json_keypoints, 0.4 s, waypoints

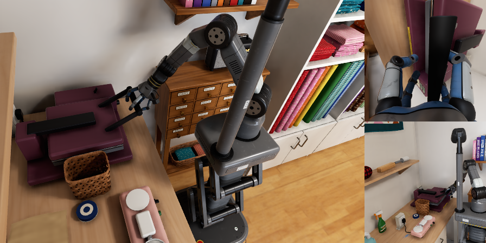R 296 383 192, 1 61 -79, 71 56 43, 53, tips 0 -28 125, 38 0 123, 0 39 123, -25 0 125. Camera -476 576 925, 61 -35 -71, -39 -91 12
{"arm": {"points": [295.7, 310.4, 287.1, 270.5, 363.1, 176.1, 322.4, 403.7, 207.6], "thumb": [0.0, -27.7, 124.6], "index": [38.4, 0.0, 122.8], "middle": [0.0, 38.7, 123.1], "ring": [-25.2, 0.0, 124.6]}}

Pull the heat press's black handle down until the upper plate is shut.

{"arm": {"points": [296.4, 310.3, 297.0, 261.5, 356.6, 180.6, 332.8, 411.6, 224.2], "thumb": [0.0, -47.2, 123.2], "index": [46.4, 0.0, 123.4], "middle": [0.0, 46.7, 123.2], "ring": [-47.4, 0.0, 123.5]}}
